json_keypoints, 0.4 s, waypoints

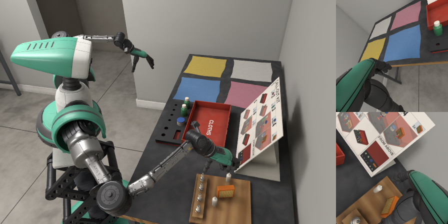R 539 -421 126, -1 1 -100, 98 -18 -1, 96, tips 15 -12 123, 24 106 124, 6 107 125, -10 41 66, -22 39 59. L 420 357 190, 0 0 -100, -100 1 0, 96, tips 15 12 123, 21 -106 124, 4 -106 125, -13 -107 122, -28 -104 102. Base. Camera 174 -1024 975, 21 75 -63, 95 -31 -5
{"right": {"points": [539.6, -422.5, 246.0, 481.8, -410.6, 126.5, 595.8, -431.9, 125.6], "thumb": [15.4, -12.0, 123.1], "index": [24.2, 105.5, 124.3], "middle": [6.3, 106.6, 125.5], "ring": [-10.0, 40.5, 65.6], "little": [-21.6, 39.3, 59.2]}, "left": {"points": [420.2, 357.2, 309.9, 361.6, 357.2, 190.2, 477.6, 356.2, 189.6], "thumb": [15.1, 12.0, 123.1], "index": [21.1, -105.7, 124.2], "middle": [4.0, -106.2, 125.3], "ring": [-12.5, -106.9, 121.5], "little": [-28.1, -104.4, 102.2]}, "base": [0.0, 0.0, 0.000]}

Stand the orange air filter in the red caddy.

{"right": {"points": [544.2, -474.2, 217.2, 487.7, -458.4, 97.5, 599.6, -488.7, 96.8], "thumb": [15.3, -12.4, 123.5], "index": [24.2, 105.7, 124.2], "middle": [6.3, 106.8, 125.4], "ring": [-10.0, 40.0, 65.9], "little": [-21.4, 39.4, 59.2]}, "left": {"points": [420.3, 357.2, 309.9, 361.7, 357.3, 190.2, 477.7, 356.2, 189.6]}, "base": [0.0, -0.2, 0.000]}
